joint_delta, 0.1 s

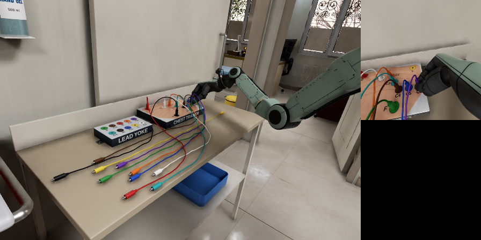R joints 9 32 79 35 -72 13, 785 65 60, 5 65 -76, 99 -10 -2, 0, tips 21 44 148, 22 69 150, 8 54 76, -14 52 68. Torso joints 548. Base. Camera -114 749 424, 76 -52 -40, -53 -85 9

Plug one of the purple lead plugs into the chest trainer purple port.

R499501500496496502500t501499500m500500500r500500500 B500500500
